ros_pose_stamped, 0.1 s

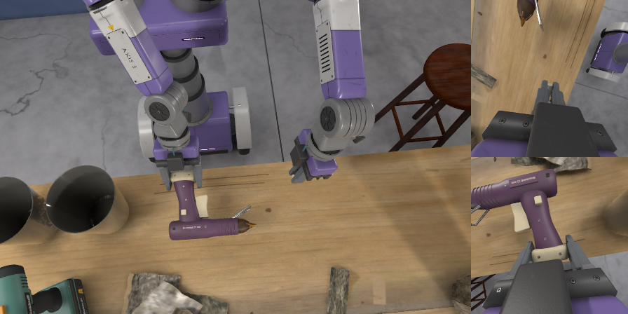R 564 47 99, 47 -1 -88, -3 -100 0, 63. L 588 313 147, 12 -25 -96, -99 -11 -9, 10. Camera 815 172 864, -37 1 -93, 9 100 -3
right_pose: {position: {x: 0.5640, y: 0.0473, z: 0.0987}, orientation: {x: 0.970, y: -0.014, z: 0.243, w: 0.002}}
right_gripper: {position: 0.0633}
left_pose: {position: {x: 0.5880, y: 0.3134, z: 0.1465}, orientation: {x: 0.734, y: -0.665, z: 0.127, w: 0.052}}
left_gripper: {position: 0.0096}

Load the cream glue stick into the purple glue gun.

right_pose: {position: {x: 0.5656, y: 0.0470, z: 0.0999}, orientation: {x: 0.969, y: -0.015, z: 0.247, w: 0.002}}
right_gripper: {position: 0.0533}
left_pose: {position: {x: 0.5878, y: 0.3135, z: 0.1466}, orientation: {x: 0.734, y: -0.665, z: 0.127, w: 0.053}}
left_gripper: {position: 0.0002}
